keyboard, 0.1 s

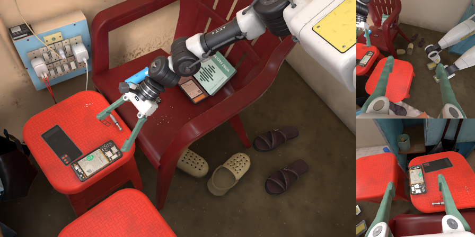R -132 926 501, -61 65 -46, -61 -1 79, 124. L 50 723 6, 47 62 63, 72 15 -68, 124. Camera 1497, 6 85 52, 100 -7 0

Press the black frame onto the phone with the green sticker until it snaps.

R> d1 r1
